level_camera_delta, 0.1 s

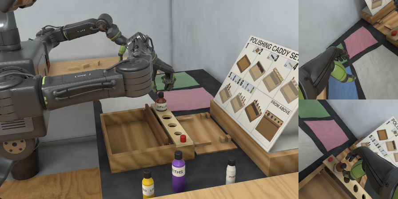R 28 430 1135, -1 100 0, 86 1 51, 38, tips 15 20 124, 24 74 125, 6 73 125, -10 40 66, -21 39 60. L -106 401 1405, 0 100 0, -98 -1 -21, 65, tips 15 -7 124, 21 -87 125, 4 -87 125, -13 -87 122, -28 -90 109. Base. Camera 591, -2 39 92, 100 5 0

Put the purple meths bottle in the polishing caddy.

R501482487500500500501t500500500i500501500m500500500r500500499l500500500 L500500500500500500499t500500500i500500500m500500500r500500500l500500500 B500500500
